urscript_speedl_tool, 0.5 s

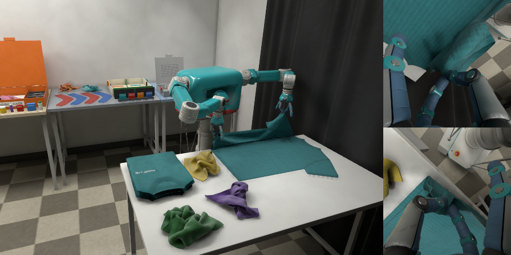R 176 716 1612, 0 100 1, 93 0 37, 0, tips 0 -7 121, 75 0 122, 0 6 121, -75 0 122. L 631 607 1766, 0 100 0, -93 0 -36, 0, tips 0 6 121, 75 0 122, 0 -6 120, -76 0 122. Base. Camera 1615, 1 39 92, 100 -3 0

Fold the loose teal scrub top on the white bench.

speedl(in_tool([0.000, 0.000, 0.000, 0.00, 0.00, 0.00]), a=5) # right
rq_move(255) # right
set_thumb([0.000, 0.000, 0.000]) # right
set_index([0.000, 0.000, 0.000]) # right
set_middle([0.000, 0.000, 0.000]) # right
set_ring([0.000, 0.000, 0.000]) # right
speedl(in_tool([0.000, 0.000, 0.000, 0.00, 0.00, 0.00]), a=5) # left
rq_move(255) # left
set_thumb([0.000, 0.000, 0.000]) # left
set_index([0.000, 0.000, 0.000]) # left
set_middle([0.000, 0.000, 0.000]) # left
set_ring([0.000, 0.000, 0.000]) # left
set_base([0.004, 0.000, 0.000])
